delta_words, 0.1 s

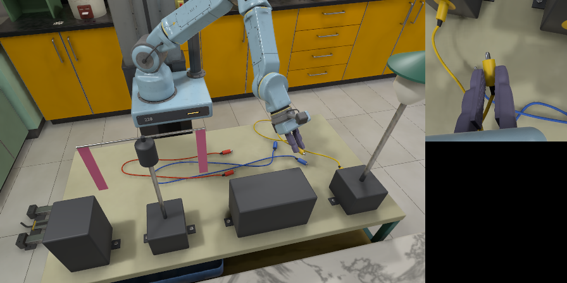R 229 542 552, 40 72 -57, -82 0 -57, 12. Base. Camera 631, -2 68 73, 100 3 0

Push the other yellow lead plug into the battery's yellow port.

R left 35 down 8 near 21 cw 9 close 12
